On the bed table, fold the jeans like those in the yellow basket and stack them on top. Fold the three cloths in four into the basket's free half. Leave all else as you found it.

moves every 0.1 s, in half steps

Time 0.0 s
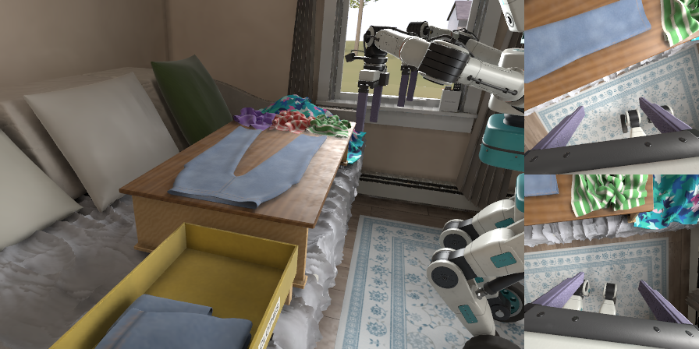C523 R643574608500600500555500584128e704518650 L587578535500600500554500584128e603521463

hold
B500500502
B500500508
B500500516
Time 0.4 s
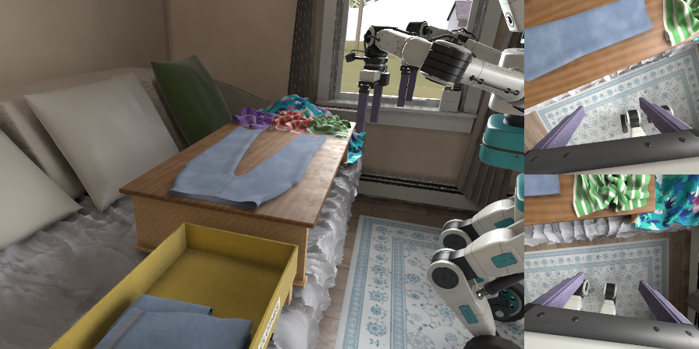C523 R642574607500600500553500585128e703518650 L587578533500600500553500585128e604521462

B500500524
L500500498 B500500532
B500500539
R498500498 B500500545
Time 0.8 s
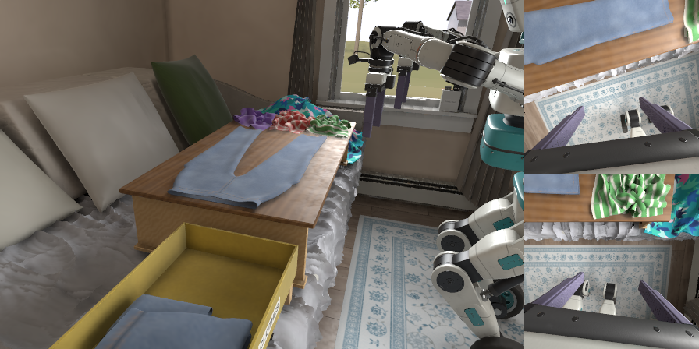C523 R634574598500600500544500590128e691518648 L587578519500600500544500590128e611521451

B500500552
B500500558
L500500498 B500500563
B500500568
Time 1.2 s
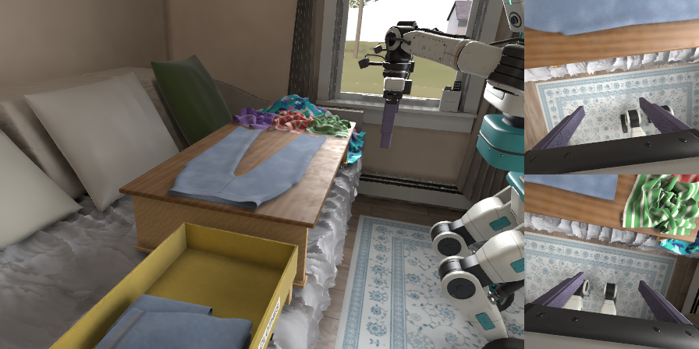C523 R622574581500600500527500596128e671518641 L591578495500600500527500596128e626521433

B500500572
B500500575
B500500578
B500500580
